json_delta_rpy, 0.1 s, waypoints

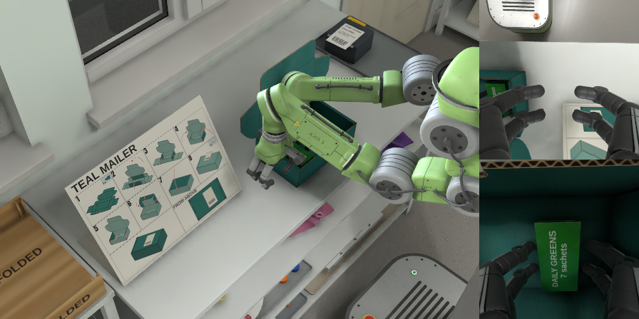R 520 126 19, 0 0 -100, 0 100 0, 70, tips 19 -41 147, 18 44 147, -18 42 146, -18 -41 146. L 441 304 140, 0 0 -100, 0 100 0, 37, tips 18 27 131, 18 -26 131, -18 -26 131, -18 27 131. Base. Camera -204 1071 1370, 46 -46 -76, -71 -70 0

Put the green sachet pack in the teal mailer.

{"right": {"position": {"x": -0.1, "y": 0.0, "z": 28.9}, "rotation": {"roll": -0.1, "pitch": -0.2, "yaw": -0.3}, "grip": 0.54, "thumb": {"thumb_x": 0.0, "thumb_y": 0.2, "thumb_z": 0.0}, "index": {"index_x": 0.0, "index_y": -1.2, "index_z": 0.0}, "middle": {"middle_x": 0.0, "middle_y": -0.3, "middle_z": 0.1}, "ring": {"ring_x": 0.0, "ring_y": -0.1, "ring_z": 0.0}}, "left": {"position": {"x": 0.0, "y": 0.0, "z": 0.2}, "rotation": {"roll": 0.1, "pitch": -0.3, "yaw": 0.0}, "index": {"index_x": 0.0, "index_y": -0.5, "index_z": 0.1}, "middle": {"middle_x": 0.0, "middle_y": -0.1, "middle_z": -0.1}, "ring": {"ring_x": 0.0, "ring_y": 0.1, "ring_z": -0.1}}, "base": {"forward": 0.0, "left": -0.5, "turn_left": 0.0}}
